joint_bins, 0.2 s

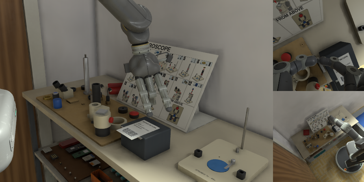R joints -57 41 -34 100 4 48 106, 578 260 117, 15 -12 -98, -17 -98 9, 4, tips 0 -16 158, 30 126 156, 0 12 160, -30 122 160. Torso joints 730. Base. Camera 225 -547 473, 33 88 -34, 94 -35 1

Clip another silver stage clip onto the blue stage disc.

150 129 132 129 132 121 108 0 128 128 128 128 128 128 128 128 128 128 128 128 128 128 128 128
